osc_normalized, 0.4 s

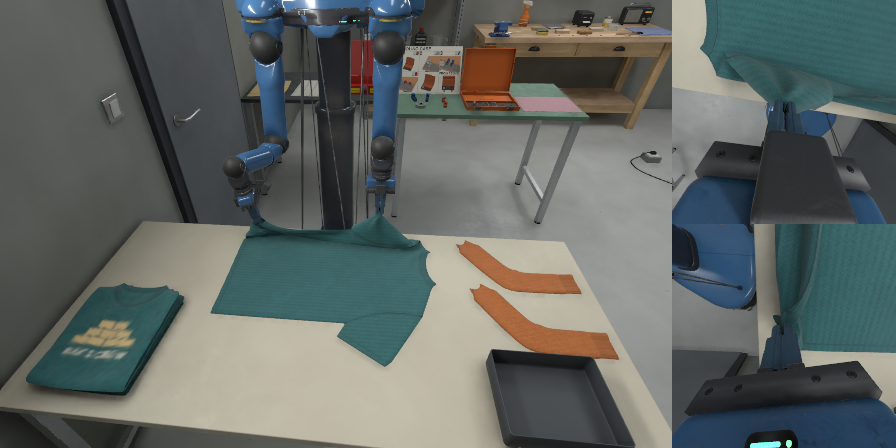R 404 -238 78, -1 20 -98, 97 23 4, 4. L 399 214 145, 14 1 -99, 0 -100 -1, 6. Base. Camera 1453 207 907, -78 -11 -62, -12 99 -3

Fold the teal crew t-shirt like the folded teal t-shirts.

[-0.093, 0.006, -0.016, 0.048, 0.083, -0.354, 0.95, -0.228, 0.004, -0.014, 0.000, 0.000, 0.000, 0.84, 0.000, 0.000, 0.000]
